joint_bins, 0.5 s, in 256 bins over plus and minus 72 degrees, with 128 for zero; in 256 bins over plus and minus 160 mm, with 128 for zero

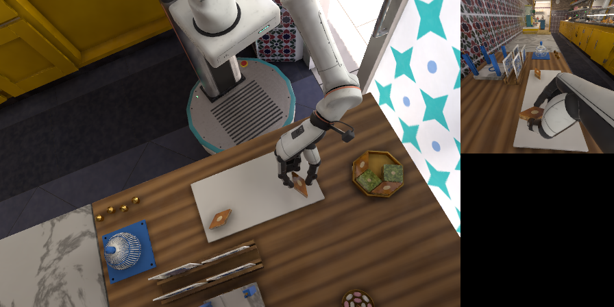R joints -7 41 103 135 -66 22, 671 -124 90, 50 -26 -83, -48 -88 -2, 17, tips 21 39 177, 22 91 178, 9 62 98, -14 58 87, -30 57 79. Torso joints 575. Base. Camera 831 -281 1011, -37 4 -93, 55 81 -18

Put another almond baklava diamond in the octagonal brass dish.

120 125 128 127 129 123 4 128 128 128 128 128 128 128 128 128 128 128 128 128 128 128 128 128 128 128
